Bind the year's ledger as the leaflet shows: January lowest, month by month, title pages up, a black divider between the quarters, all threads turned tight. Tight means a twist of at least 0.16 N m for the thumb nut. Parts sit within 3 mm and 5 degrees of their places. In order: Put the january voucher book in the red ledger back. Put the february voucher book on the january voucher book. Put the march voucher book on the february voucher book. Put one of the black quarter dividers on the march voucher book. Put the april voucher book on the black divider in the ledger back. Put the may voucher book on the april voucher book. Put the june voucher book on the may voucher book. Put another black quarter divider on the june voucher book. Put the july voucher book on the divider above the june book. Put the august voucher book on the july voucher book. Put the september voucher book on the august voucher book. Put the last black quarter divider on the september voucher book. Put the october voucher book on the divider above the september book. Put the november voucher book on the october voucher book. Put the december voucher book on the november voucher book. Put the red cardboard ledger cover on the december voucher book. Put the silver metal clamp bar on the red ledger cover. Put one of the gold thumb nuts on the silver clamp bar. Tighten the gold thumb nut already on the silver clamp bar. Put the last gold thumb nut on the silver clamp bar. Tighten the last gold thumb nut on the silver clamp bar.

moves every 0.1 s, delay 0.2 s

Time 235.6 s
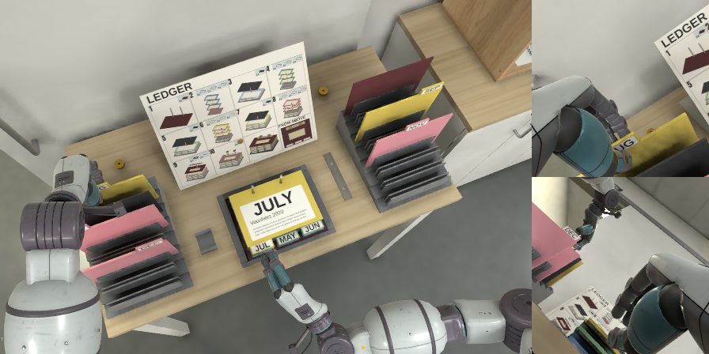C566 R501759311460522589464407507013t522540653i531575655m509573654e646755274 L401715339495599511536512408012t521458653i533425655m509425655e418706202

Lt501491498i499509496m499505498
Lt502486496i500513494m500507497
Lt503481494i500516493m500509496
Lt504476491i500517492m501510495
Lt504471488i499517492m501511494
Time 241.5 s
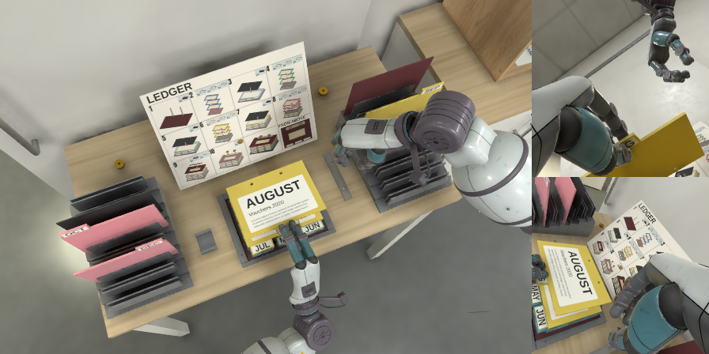C566 R546711357500600500410500544013t522541653i533574654m509574654e654708293 L509745325462503592498600496000t522452653i531433653m505433653e447766192

L500510500
L500509500
L500508500
hold
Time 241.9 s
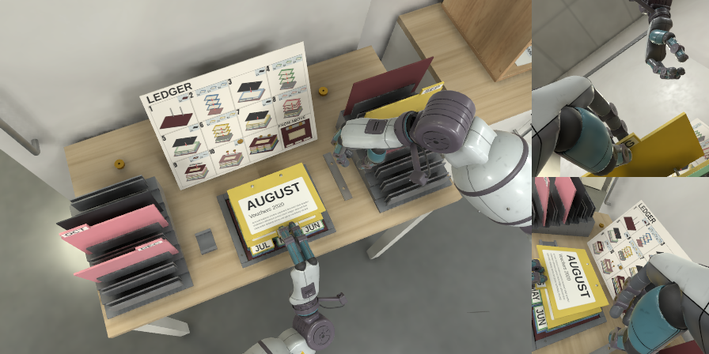C566 R546711357500600500410500544013t522541653i533574654m509574654e654708293 L509750325462503592498600496000t522452653i531433653m505433653e448767191

hold
L500500500
hold
R501500501 L500501500
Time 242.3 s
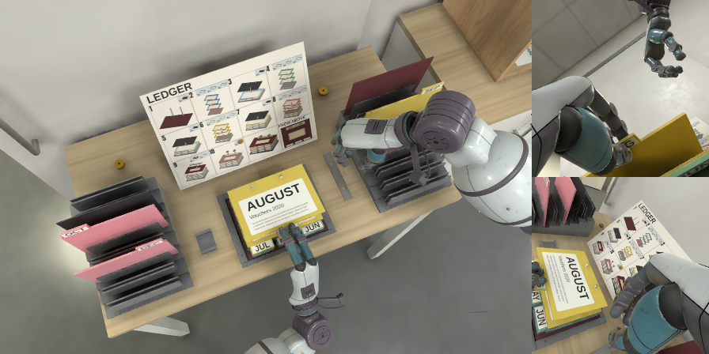C566 R546711357500600500410500544013t522541653i533574654m509574654e654708293 L509751325462503592498600496000t522452653i531433653m505433653e449768191

R505499506500503501500 L500506500
R511498513501507501500 L501511500499500500500e501500500
R520497522502512501500 L501512500496500498500
R526496529502515502500 L500507501493500497500
R529496533502517502500 L500505500489500496500
